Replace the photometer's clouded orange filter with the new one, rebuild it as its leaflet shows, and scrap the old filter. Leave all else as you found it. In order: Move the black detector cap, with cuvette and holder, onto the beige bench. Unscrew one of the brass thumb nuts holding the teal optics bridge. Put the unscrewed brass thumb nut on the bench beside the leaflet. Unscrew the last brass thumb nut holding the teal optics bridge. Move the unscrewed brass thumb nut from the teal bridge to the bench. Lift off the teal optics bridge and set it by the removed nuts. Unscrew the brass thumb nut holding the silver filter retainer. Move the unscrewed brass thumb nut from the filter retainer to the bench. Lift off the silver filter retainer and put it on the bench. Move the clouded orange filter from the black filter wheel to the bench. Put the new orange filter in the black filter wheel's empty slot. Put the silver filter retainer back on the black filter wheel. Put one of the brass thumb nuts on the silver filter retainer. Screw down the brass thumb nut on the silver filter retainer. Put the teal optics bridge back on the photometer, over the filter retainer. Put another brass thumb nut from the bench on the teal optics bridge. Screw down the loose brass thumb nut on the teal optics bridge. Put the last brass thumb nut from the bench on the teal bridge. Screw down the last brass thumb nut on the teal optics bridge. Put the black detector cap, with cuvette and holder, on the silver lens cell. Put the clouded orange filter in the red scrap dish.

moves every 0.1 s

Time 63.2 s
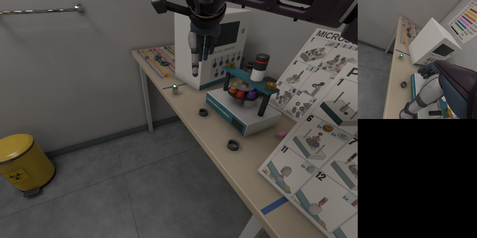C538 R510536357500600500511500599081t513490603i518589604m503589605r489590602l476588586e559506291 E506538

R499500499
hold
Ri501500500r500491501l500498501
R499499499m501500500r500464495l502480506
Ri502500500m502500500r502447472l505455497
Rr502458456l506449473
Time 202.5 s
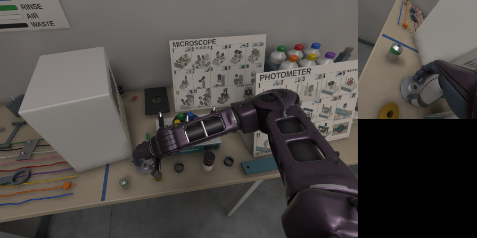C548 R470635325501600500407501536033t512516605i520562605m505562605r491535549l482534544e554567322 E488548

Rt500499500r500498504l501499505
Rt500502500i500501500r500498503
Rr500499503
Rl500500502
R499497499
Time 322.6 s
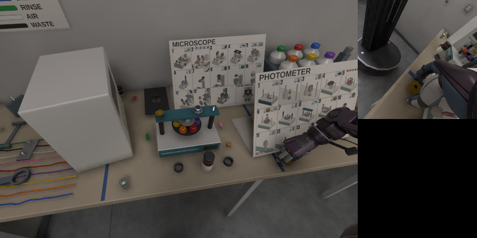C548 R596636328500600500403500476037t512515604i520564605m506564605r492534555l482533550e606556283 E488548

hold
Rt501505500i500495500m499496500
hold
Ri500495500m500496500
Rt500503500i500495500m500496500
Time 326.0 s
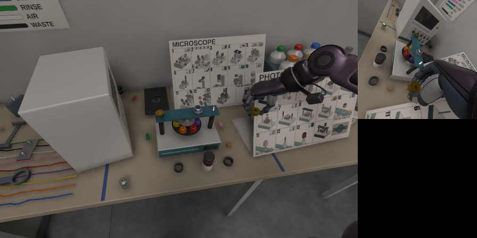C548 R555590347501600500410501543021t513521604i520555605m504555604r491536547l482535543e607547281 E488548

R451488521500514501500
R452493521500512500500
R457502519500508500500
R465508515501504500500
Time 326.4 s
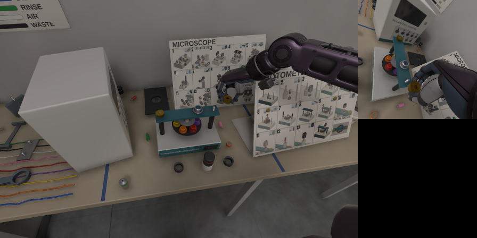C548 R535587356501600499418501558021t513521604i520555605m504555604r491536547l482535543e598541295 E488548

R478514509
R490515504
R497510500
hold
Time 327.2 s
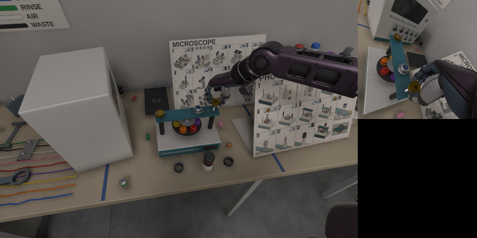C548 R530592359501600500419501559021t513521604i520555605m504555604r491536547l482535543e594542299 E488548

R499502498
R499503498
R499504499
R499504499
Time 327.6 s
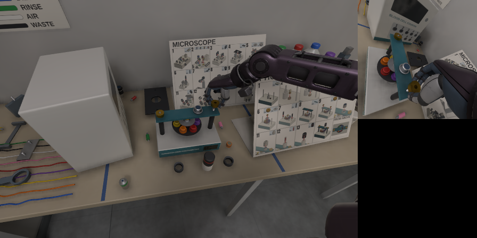C548 R529594359500600500420500560021t513521604i520555605m504555604r491536547l482535543e595543299 E488548

R499504499
R499504499
R499504499
R499505499
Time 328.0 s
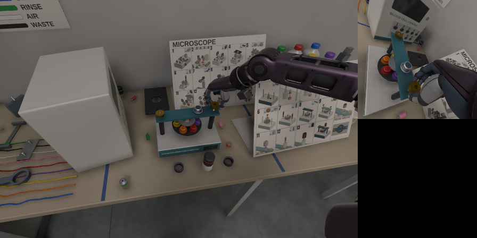C548 R529596359500600500420500560021t512522604i520555605m504555604r491536547l482535543e595543299 E488548

R499504499
R500504499
R500503499
R500502498
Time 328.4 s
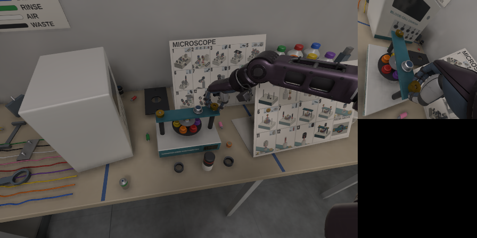C548 R529598359500600500420500560021t512522604i520555605m504555605r491536547l482535543e595544299 E488548

hold
hold
R499499499
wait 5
R500500498500508500500i498490497m501495499
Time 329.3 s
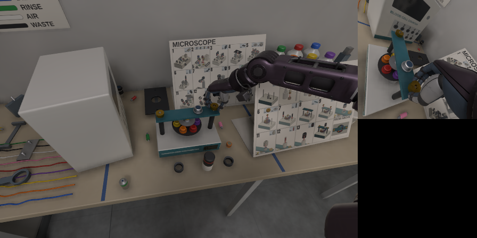C548 R529598359500600500420500560021t512522604i520555605m504555605r491536547l482535543e595544299 E488548

R500500498500517500500
R500500498499526500500
R500500498499533500500
R500500499500537499500
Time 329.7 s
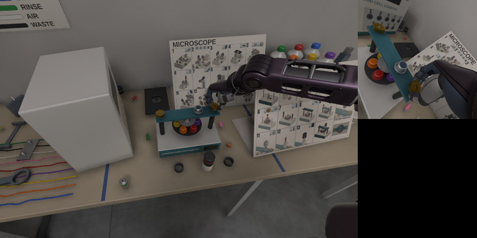C548 R529598359499600499446501584021t511522604i520555605m506556605r491536547l482535543e595543299 E488548

R500500499501535499500t504513497m500493498
R500500499501522500500
hold
R499500499500502500500
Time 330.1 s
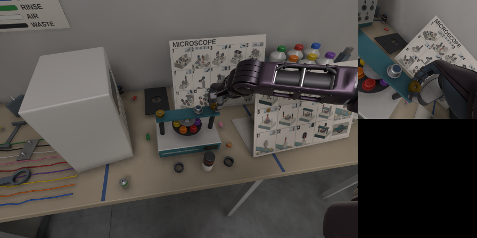C548 R530598359499600500476500597021t513522604i520555605m506556605r491536547l482535543e593543301 E488548

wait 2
Rt502511498i499492498m500496499
Rt501504499i500497499m500498499
Rt500499500i500501500m500501500
Rt500497500i500503500m500503500
Rt500495500i499505500m500505500
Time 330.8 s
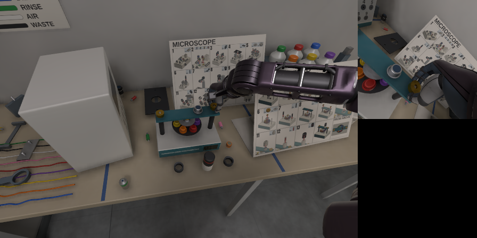C548 R529598359500600500477500597026t512519604i520558605m506558605r491536547l482535543e593543301 E488548

Rt500495500i499506500m500505500r500500503l500498502
Rt500498500i500504500r500499503l500498505
Rm500501500r500498506l500500504
Rr500499503l501500502
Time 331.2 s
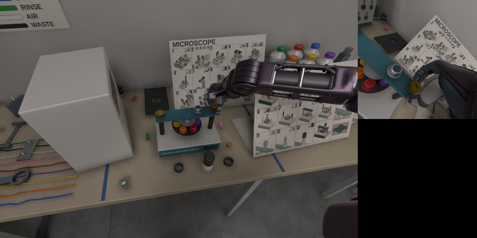C548 R529598359500600500477500597033t512516604i520562605m506562605r491534552l481534547e592543301 E488548

Rr500500503l501500501
Rr500500502l500500501
Rr500499502l500500501
Rr500500502l500500501
Rl500500501
Rr500500501
R500500498
Rl501500501
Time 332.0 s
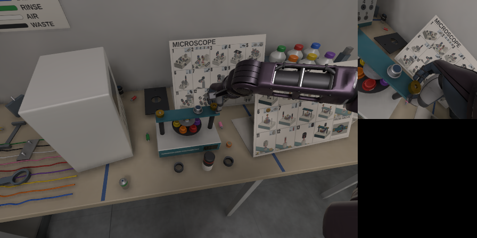C548 R529598359500600500477500597033t512516604i520562605m506562605r491534555l481533549e593543301 E488548

hold
hold
R499499492l500499500
R502499487
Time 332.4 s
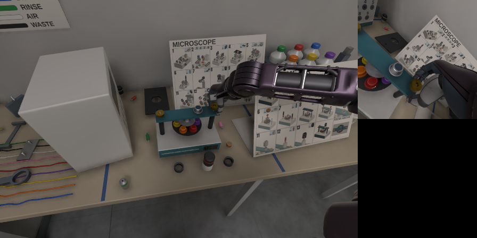C548 R530598357500600500477500597035t512516604i520564606m506565606r491534556l482533550e593543300 E488548

R511499494
R518499503i499496499m499495499e510500489
R513499510i498493499e502496497
R501500515i498492499m500499500e493496507
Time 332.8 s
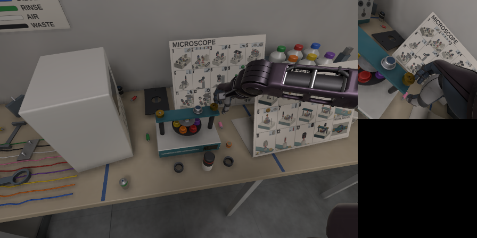C548 R535598360499600500477500597033t512516604i520562605m505562605r491534556l482533550e595543298 E488548

R484500514i500498500
R473500510i500501500
R470499501
R472499492t506506500
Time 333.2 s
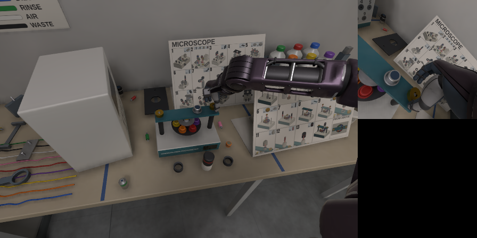C548 R525598362500600500477500597041t507508604i520562605m505562605r491534556l482533550e588541305 E488548

R482499487t510511500
R498500484t504507500
R516500485t501501500
R526499489t499499500
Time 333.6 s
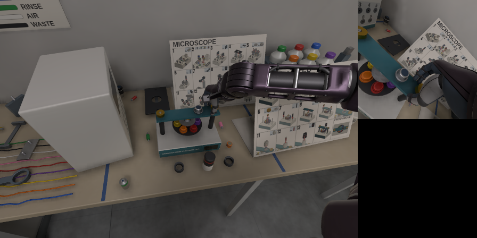C548 R527598356499600500477500597033t514518604i520562605m506564606r491534556l482533550e591542303 E488548

R528499497
R526500505
R516500511i499494500m499493498
R501500515i499493500m500498499e492496508
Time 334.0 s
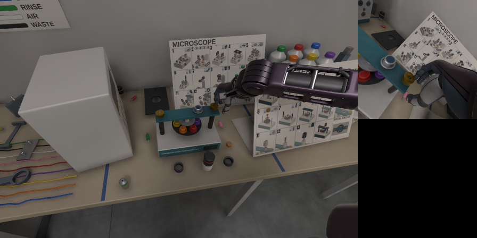C548 R535598360499600500477500597032t513517604i520562605m505561605r491534556l482533550e596544298 E488548

R483500514i500498500m500501500
R472500509
R470500501i500501500m500501500
R472499493t506506500
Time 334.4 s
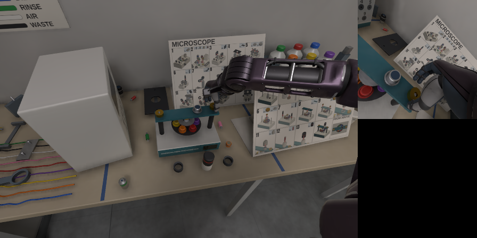C548 R525598362500600500477500597041t508508604i520561605m505562605r491534556l482533550e588541305 E488548

R482499487t509511500
R498500484t504507500
R516500485t500501500
R526499488
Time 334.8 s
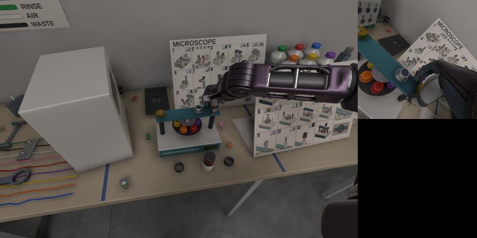C548 R527598356499600500477500597033t514518604i520562605m506564605r491534556l482533550e591542303 E488548

R528499497e518500481
R525500505m499494499e514500485
R515500511i499494499m499493499
R502500515i499493499m500498500
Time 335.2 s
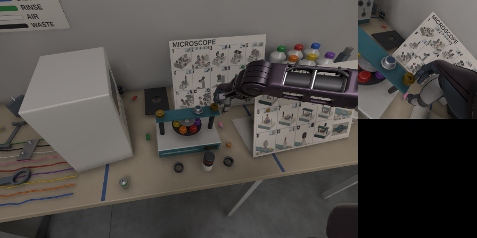C548 R535598360499600500477500597032t513517604i520562605m505561605r491534556l482533550e595543298 E488548

R484500514i500498500
R472500509m500501500
R470499501i500501500
R472499493
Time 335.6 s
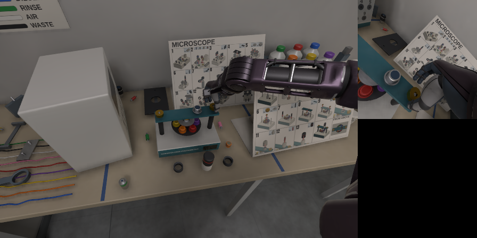C548 R525598362500600500477500597041t508508604i520562605m505562605r491534556l482533550e589542305 E488548

R482499487t509511500
R497500484t504507500
R515500485t501502500e516498485
R526499489t499499500e522501479
